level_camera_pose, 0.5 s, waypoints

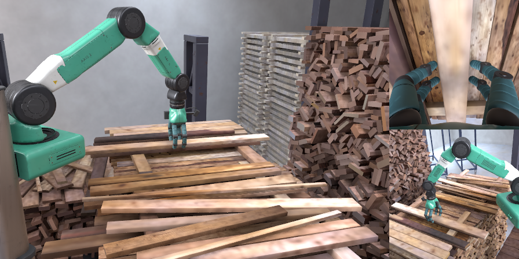R -64 474 1302, 0 100 2, 25 2 -97, 62, tips 18 -40 146, 18 39 146, -18 39 146, -18 -39 146. Camera 542, 0 31 95, 100 -2 0
R484618575500600502525502403062t500500500i500500500m500500500r500500500

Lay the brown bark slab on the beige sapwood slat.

R483608578500600502525502403064t500501500i500501501m500500501r500501500
